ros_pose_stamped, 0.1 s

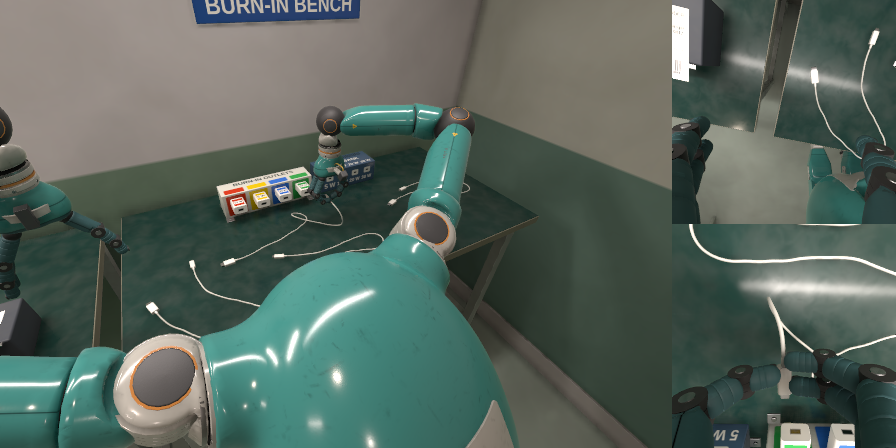R 459 -277 87, 1 2 -100, 8 100 2, 4, tips 0 -11 130, 12 8 130, -12 11 131. L 391 301 224, -1 0 -100, 0 -100 0, 126, tips 0 75 145, 12 -74 147, -12 -74 147. Base. Camera -158 182 600, 62 -49 -62, -61 -79 2
right_pose: {position: {x: 0.4588, y: -0.2770, z: 0.0872}, orientation: {x: 0.039, y: 0.999, z: 0.008, w: 0.003}}
right_gripper: {position: 0.0040}
right_thumb: {thumb_x: 0.0000, thumb_y: -0.0114, thumb_z: 0.1298}
right_index: {index_x: 0.0115, index_y: 0.0083, index_z: 0.1302}
right_middle: {middle_x: -0.0115, middle_y: 0.0112, middle_z: 0.1307}
left_pose: {position: {x: 0.3912, y: 0.3007, z: 0.2242}, orientation: {x: 1.000, y: 0.001, z: -0.003, w: 0.000}}
left_gripper: {position: 0.1261}
left_thumb: {thumb_x: 0.0000, thumb_y: 0.0751, thumb_z: 0.1454}
left_index: {index_x: 0.0115, index_y: -0.0740, index_z: 0.1466}
left_middle: {middle_x: -0.0115, middle_y: -0.0740, middle_z: 0.1466}
base: {forward: 0.0000, left: 0.0000, turn_left: 0.000}

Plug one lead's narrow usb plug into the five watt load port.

right_pose: {position: {x: 0.4928, y: -0.3316, z: 0.0812}, orientation: {x: 0.056, y: 0.998, z: 0.008, w: 0.003}}
right_gripper: {position: 0.0000}
right_thumb: {thumb_x: 0.0000, thumb_y: 0.0026, thumb_z: 0.1197}
right_index: {index_x: 0.0115, index_y: -0.0016, index_z: 0.1242}
right_middle: {middle_x: -0.0115, middle_y: -0.0012, middle_z: 0.1238}
left_pose: {position: {x: 0.3912, y: 0.3008, z: 0.2241}, orientation: {x: 1.000, y: 0.001, z: -0.003, w: 0.000}}
